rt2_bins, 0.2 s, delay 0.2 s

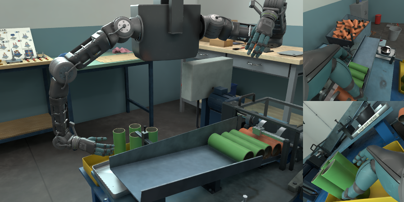R 122 -365 118, -16 97 -20, 99 16 -1, 84, tips 15 -3 124, 21 96 126, 4 96 125, -12 97 121. L 411 184 579, -25 -32 -91, -84 54 4, 96, tips 15 12 123, 21 -106 124, 4 -106 125, -13 -107 122. Base. Camera 1273 -561 739, -88 33 -33, 35 94 -1

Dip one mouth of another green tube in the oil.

0 127 144 122 128 128 128 60 128 130 128 128 127 128 128 128 128 128 127 128 128 128 128 128 128 128 0 128 128 128 128 128 128 128 128 128 128 128 128 128 128 128
